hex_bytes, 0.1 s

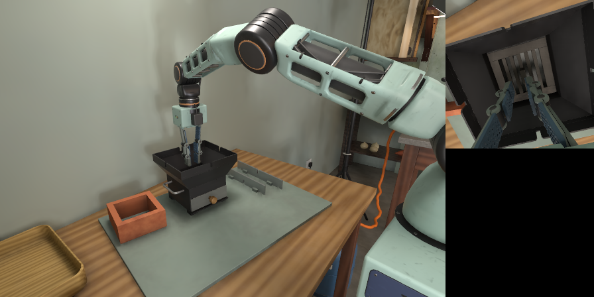R -109 353 831, -1 100 2, 78 0 62, 24. Camera 528, -1 36 93, 100 2 0

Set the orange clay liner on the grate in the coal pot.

7F4716736800800800C8F
